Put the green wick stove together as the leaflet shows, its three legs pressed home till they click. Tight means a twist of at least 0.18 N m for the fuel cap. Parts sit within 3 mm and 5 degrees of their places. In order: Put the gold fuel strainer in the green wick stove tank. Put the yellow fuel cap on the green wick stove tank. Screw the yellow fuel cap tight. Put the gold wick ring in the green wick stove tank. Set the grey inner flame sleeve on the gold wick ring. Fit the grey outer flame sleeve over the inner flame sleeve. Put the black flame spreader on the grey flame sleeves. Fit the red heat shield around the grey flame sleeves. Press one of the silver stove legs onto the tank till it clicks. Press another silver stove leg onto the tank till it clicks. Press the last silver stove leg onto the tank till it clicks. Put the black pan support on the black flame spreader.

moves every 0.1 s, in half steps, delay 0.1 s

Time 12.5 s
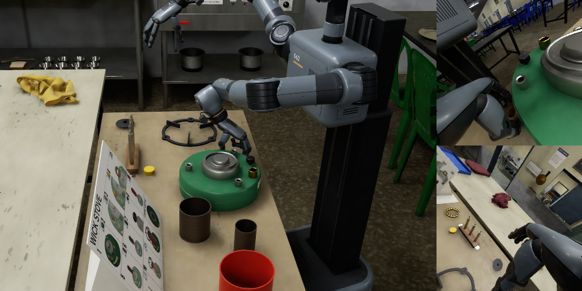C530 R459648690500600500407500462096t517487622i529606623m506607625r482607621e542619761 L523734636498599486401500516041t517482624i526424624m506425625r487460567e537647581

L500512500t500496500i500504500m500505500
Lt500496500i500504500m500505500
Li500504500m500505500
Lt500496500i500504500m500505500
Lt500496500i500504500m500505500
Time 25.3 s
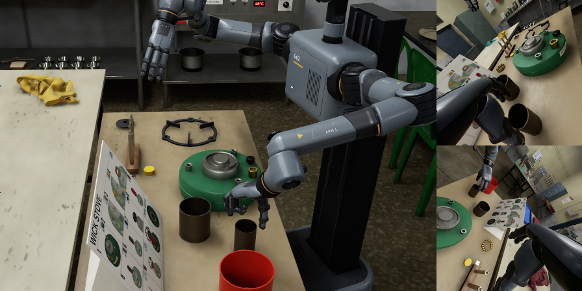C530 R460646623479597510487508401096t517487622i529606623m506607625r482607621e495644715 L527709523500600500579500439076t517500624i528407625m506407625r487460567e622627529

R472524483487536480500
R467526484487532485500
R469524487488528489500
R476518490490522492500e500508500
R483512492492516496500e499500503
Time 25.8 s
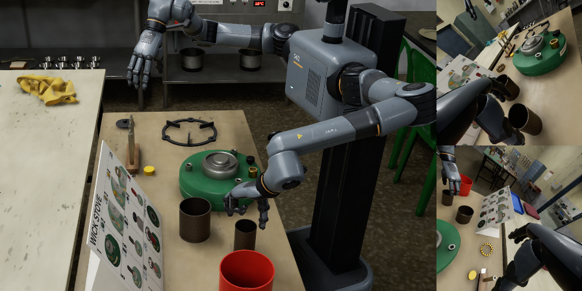C530 R453653619498600502458502409096t517487622i529606623m506607625r482607621e495648712 L526709523500600500579500439076t517500624i528407625m506407625r487460567e622627529

R488508496496508498500e500502500
hold
hold
hold
hold
hold
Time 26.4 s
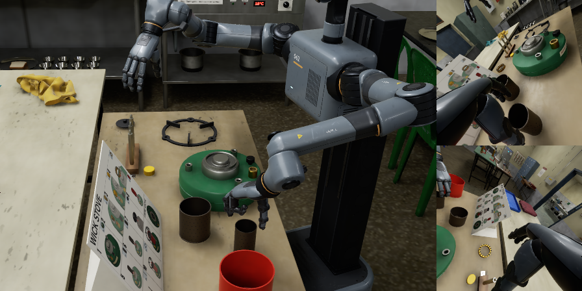C530 R451654618500600500454500411096t517487622i529606623m506607625r482607621e495648712 L527709523500600500579500439076t517500624i528407625m506407625r487460567e622627529

Rr500495501
Rr502473499
Rr505441478
Rr504443453
Rr502468450
hold
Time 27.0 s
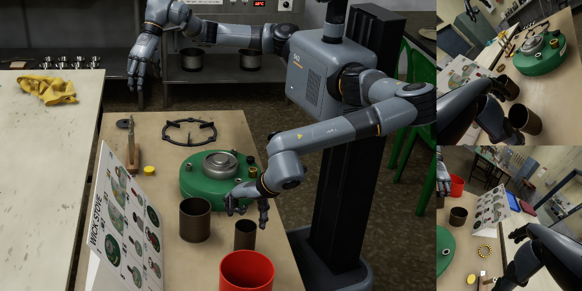C530 R451654618500600500454500411096t517487622i529606623m506607625r487542586e495648712 L527709523500600500579500439076t517500624i528407625m506407625r487460567e622627529

Rr500499492
Rr500500497
R500508500t500504501i500496501m500496500
R500524500t500510502i499491501m500490500
R501548502t500510501i499488501m500488500
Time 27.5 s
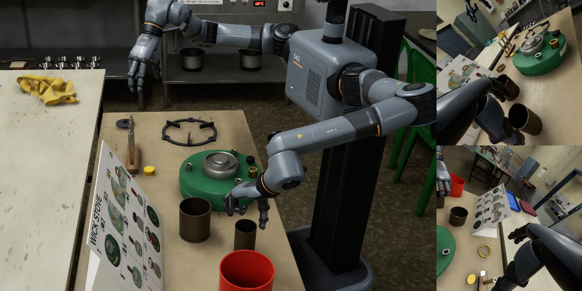C530 R451656618500600500454500411096t517490623i529603624m506604625r487540567e495649712 L527709523500600500579500439076t517500624i528407625m506407625r487460567e622627529

R500576500t500512500i499488500m500488500
R500600500t500512500i499489500m500488500
R500618500t500512500i499489500m500488500
R500630500i500497500m500496500r500500499
R500634500t500502500i500499500m500499500r500500499e518554519
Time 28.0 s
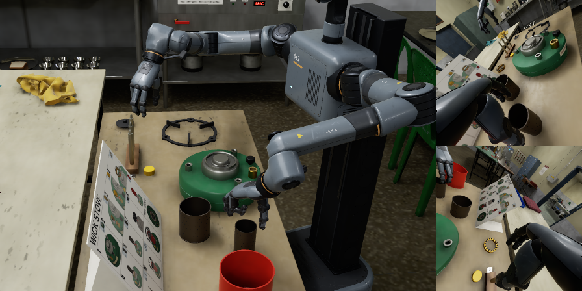C530 R451680618500600500454500411060t517509624i527584625m506585625r487540567e497659717 L527709523500600500579500439076t517500624i528407625m506407625r487460567e622627529

R502630499t500502500i500499500m500498500e518548517
R500624500t500512499i499493499m500493499r500500498
R500614500t500501500i500498500m500497500r500500501
R500596500r500500501
R500576500
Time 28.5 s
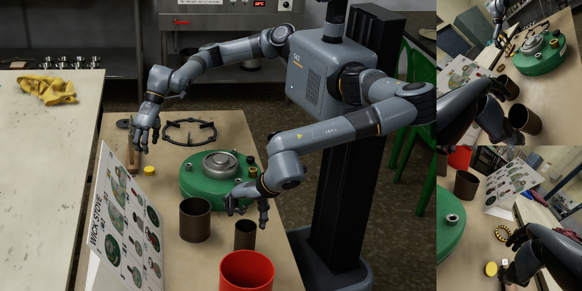C530 R451714618500600501454501411050t517515623i527581625m506581624r487540566e501673719 L527709523500600500579500439076t517500624i528407625m506407625r487460567e622627529

R500552500m500501500
R503534501
hold
hold
R498500501499500498500
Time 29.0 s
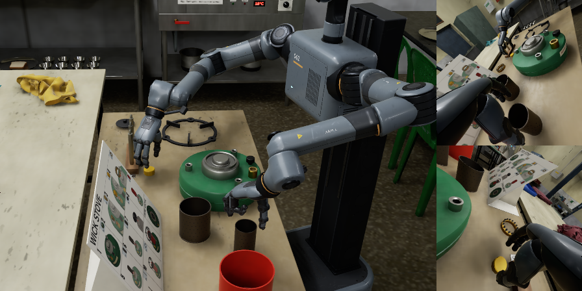C530 R451724618500600501454500411054t517511624i527582625m506582624r487540567e504678719 L527709523500600500579500439076t517500624i528407625m506407625r487460567e622627529

R498500501
hold
R500504500
R498516501
R498528504498502501500
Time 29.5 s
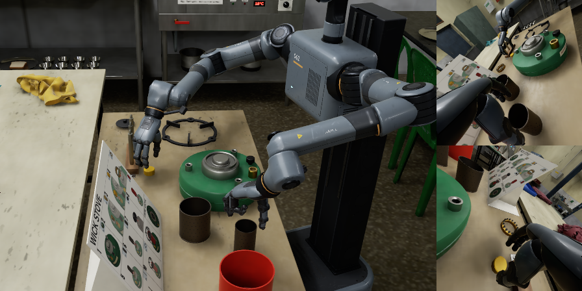C530 R450725618500600500454500411054t517511624i527582625m506582624r487540567e504678719 L527709523500600500579500439076t517500624i528407625m506407625r487460567e622627529

R498540504
R498542501t500505500i500496500m500496500
R500534500i500495500m500495500
R500522500t500505500i500495500m500495500
Rt500504500i500495500m500495500
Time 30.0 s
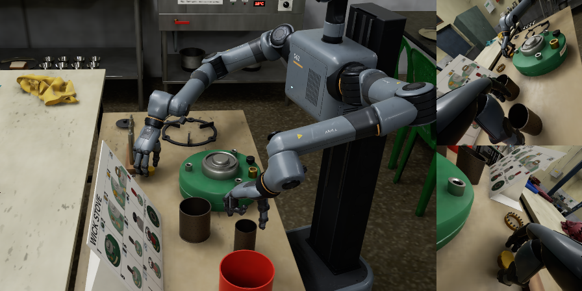C530 R450734619500600500453500412046t517515624i526578625m506578625r487540567e505682718 L526709523500600500579500439076t517500624i528407625m506407625r487460567e622627529

Rt500504500i500495500m500495500
Rt500504500i499495500m500495500
Rt500504500i499494500m500495500
Rt500504500i499494500m500495500
Rt500504500i499494500m500495500
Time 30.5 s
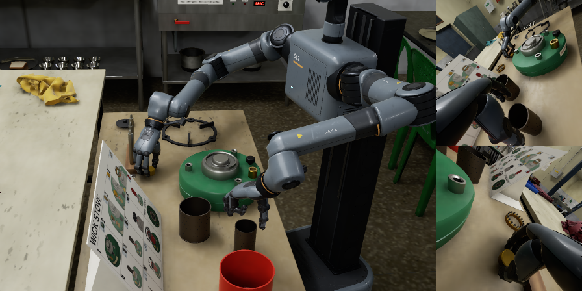C530 R450735618500600500453500412033t517521624i526570625m506570625r487540567e506683718 L527709523500600500579500439076t517500624i528407625m506407625r487460567e622627529

Rt500502500i500498500m500499500
Rt500509498i500496498m500497498r500500499
Rt501516496i499493497m500494497r500500497
Rt501519495i499491497m500492497
Rr500500497
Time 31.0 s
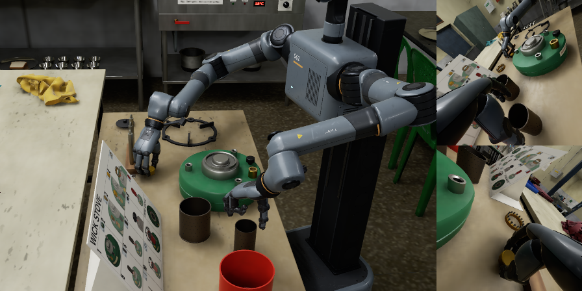C530 R450735618500600500453500412029t517523623i525568624m506569624r487540565e506683718 L527709523500600500579500439076t517500624i528407625m506407625r487460567e622627529

Ri499490498m500491498r500500497
Rt502517496r500500497
Rr500500497
R500494500
R501478502500496500500r500501497
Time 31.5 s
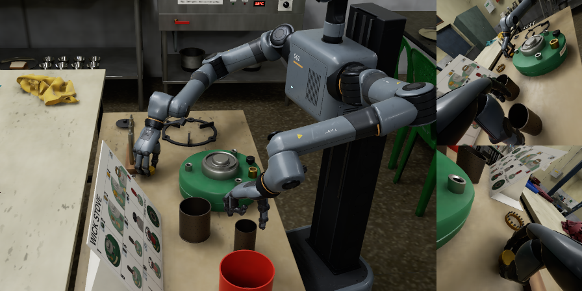C530 R450735618500600500453500412029t517523623i525568625m506568625r487540560e506683718 L527709523500600500579500439076t517500624i528407625m506407625r487460567e622627529

R504456499500490500500
R511434498500478500500
R518422495500464500500r500501499
R529418490500452500500
R540426488502444499500
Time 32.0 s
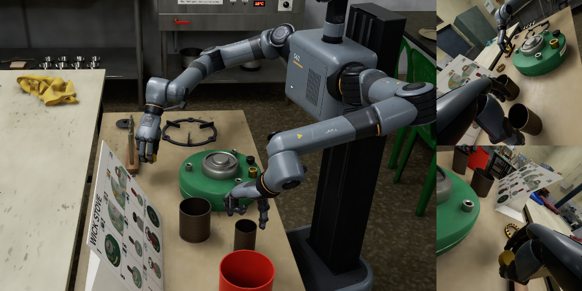C530 R453720618499600499472499404029t517523623i525568625m506568625r487542557e503676720 L527709523500600500579500439076t517500624i528407625m506407625r487460567e622627529

R546440486502442499500
R549454486500442500500
R552462484499440498500
R554472483501440497500
R554478483502440499500
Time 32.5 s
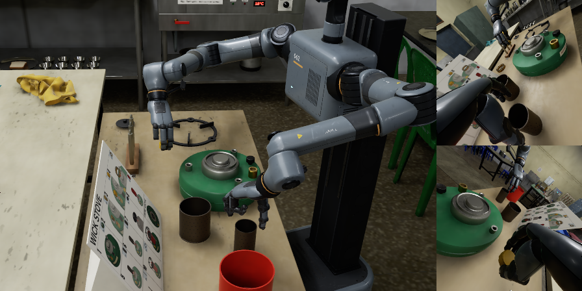C530 R466706614499600499525499403029t517523623i525568625m506568625r487542557e499670715 L527709523500600500579500439076t517500624i528407625m506407625r487460567e622627529

R555484482502442499500
R555488482501444497500
R555490482501442497500e491486455
R554492483502442499500e494488451
R554492483500442500500e496492452
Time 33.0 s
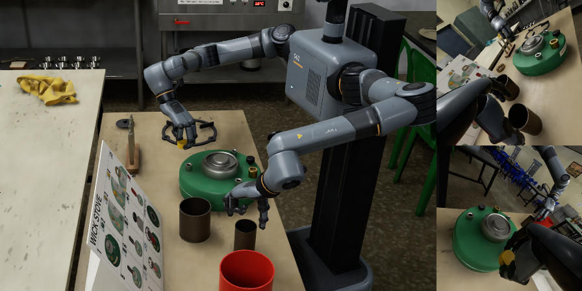C530 R481702609500600499572499430029t517523623i525568625m506568625r487542557e497667704 L526709523500600500579500439076t517500624i528407625m506407625r487460567e622627529

R555494482500442500500
R554492483500442500500
R554492483502442499500
R554492483502444499500
R554494483500444500500e504482445
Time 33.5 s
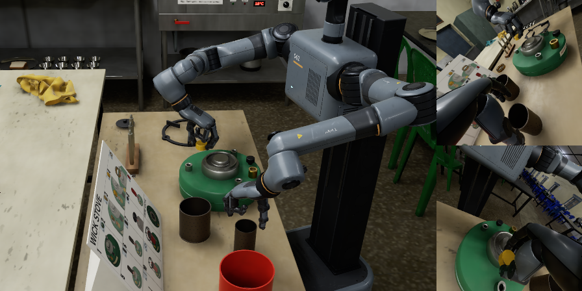C530 R495700604500600500597500478029t517523623i525568625m506568625r487542557e497666690 L527709523500600500579500439076t517500624i528407625m506407625r487460567e622627529

R555492482500442500500e500456447
R554492483502442499500e501440448
R554492483502444499500e505432443
R552494484500444500500e510438447
R555492485500442500500e516442446
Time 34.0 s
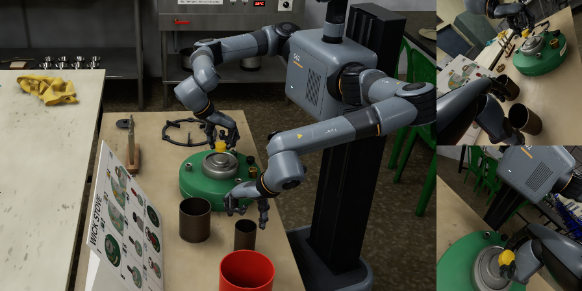C530 R510698599500600500595500531029t517523623i525568625m506568625r487542557e497654676 L526709523500600500579500439076t517500624i528407625m506407625r487460567e622627529

R556492484500442500500e523444441
R555494482500442500500e529448439
R554498483500444500500e533454442
R554504483500446500500e536460447
R550514485500448500500e539464447
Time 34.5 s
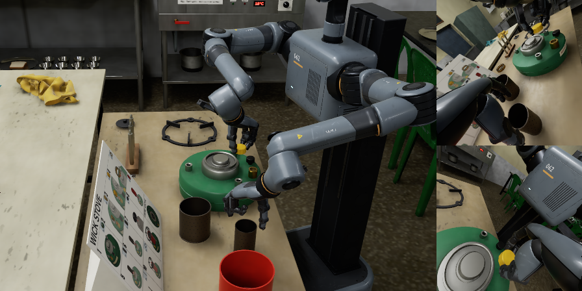C530 R525697594500600500565500576029t517523623i525568625m506568625r487542557e504640661 L527709523500600500579500439076t517500624i528407625m506407625r487460567e622626529

R543526488502452499500t503518496i499491498m500491496r500501499e540474452
R530540492500460500500e529498464
R520546494500470500500e519514478
R511540498500480500500
R502528499500490500500
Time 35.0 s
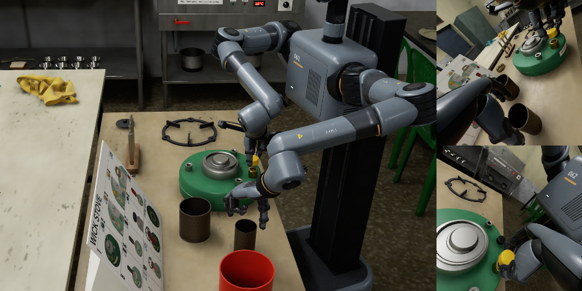C530 R534707591500600501533499594029t518523623i525568625m506568624r486543556e513636650 L527709523500600500579500439076t517500624i528407625m506407625r487460567e622627529

R500514500
hold
hold
hold
R502500499498500501500
R503502498498500504500
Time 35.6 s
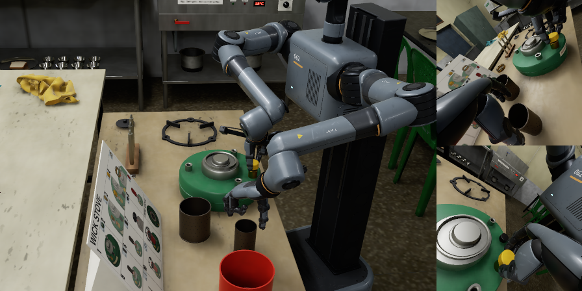C530 R534709591500600500531500595029t518523623i525568625m506568624r486543556e513638649 L527709523500600500579500439076t517500624i528407625m506407625r487460567e622627529

R503504498499500506500
R503504498
R502506499499500503500
R500510500t500518496m500492498
R500512500
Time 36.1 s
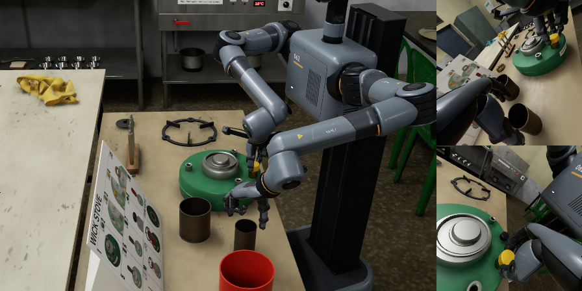C530 R535711591496600500530502595029t518523623i525568625m506568624r486543556e514638648 L527709523500600500579500439076t517500624i528407625m506407625r487460567e622627529

R500510500
hold
hold
hold
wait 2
Re497510502
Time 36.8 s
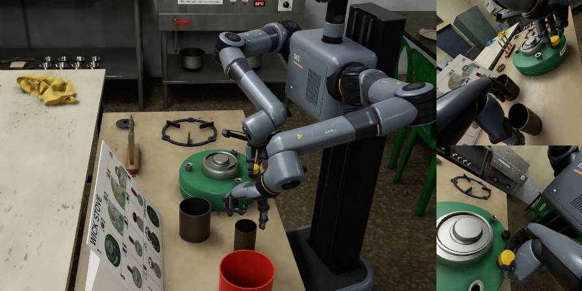C530 R534712591496600500531501595029t517523623i525568625m506568624r486543556e514639648 L526709523500600500579500439076t517500624i528407625m506407625r487460567e622627529

Re492530506
Re490546509 Le500500500
Re491552511
R502498499499514498500e492544510
R500500500499554496500
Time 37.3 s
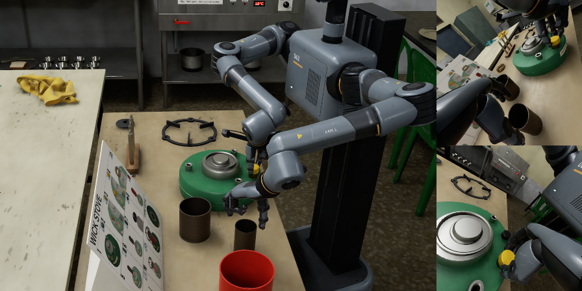C530 R534712591497600500532501595029t517523624i525568625m506568625r486543556e512648649 L526709523500600500579500439076t517500624i528407625m506407625r487460567e622626529

R501500502498592494500e465514545
R501500502498608497500
R502500503499610498500e453506573
R502500503500610500500
R502500503500610500500
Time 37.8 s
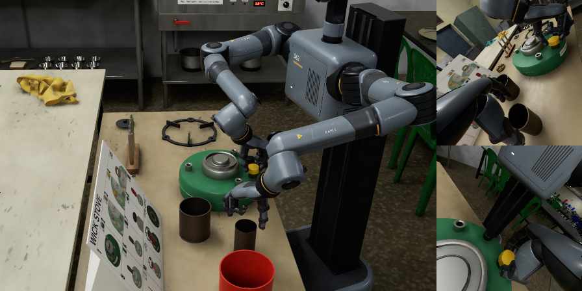C530 R534713591500600500593500536029t516523624i525567625m506568625r486543556e503652662 L526709523500600500579500439076t517500624i528407625m506407625r487460567e622627529

R502502503500610500500e462488601
R503502505500610500500
R501502504500604500500t504518496m500491497
R501502504500598500500e488450571
R499502506498590501500
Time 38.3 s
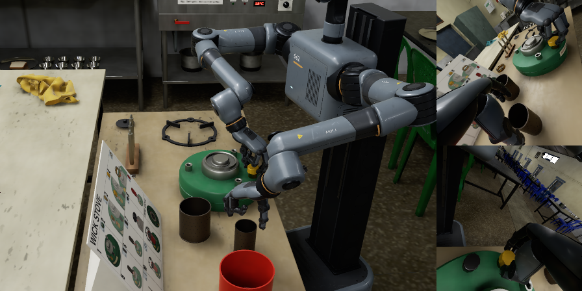C530 R534713591500600501581501441029t516523623i525567625m506569625r486543556e495648686 L527709523500600500579500439076t517500624i528407625m506407625r487460567e622627529

R500502507500580500500e499468537
R502502506500578500500e498508530
R502502506501580502500
R502502506499582503500
R501502504499590503500
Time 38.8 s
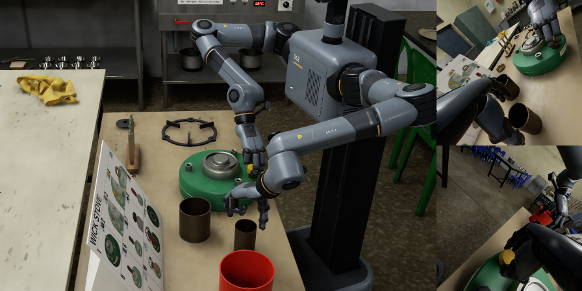C530 R534713591501600501518501402029t517525623i526569625m506570625r486543556e494644696 L526709523500600500579500439076t517500624i528407625m506407625r487460567e622627529

R501500504499600503500
R499500503501610502500t503515496i499488497m500488496
R498500501501612502500e519544417
R498498501502612503500
R498498501503610505500e533520398
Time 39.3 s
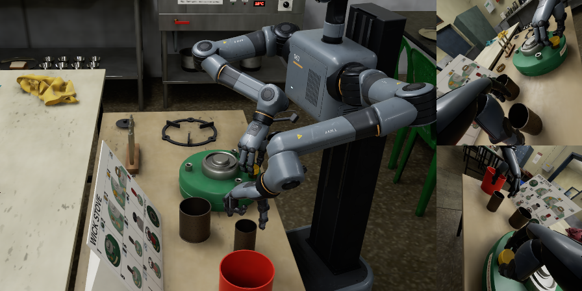C530 R534713590502600499429501429029t519525624i526569625m506569625r486543556e496660685 L526709523500600500579500439076t517500624i528407625m506407625r487460567e622627529

R498498501503612505500t500515496m500490496e535480392
R498498501503612505500e536446396
R499498503503592505500e531444421
R499496503502548503500t499517496
hold
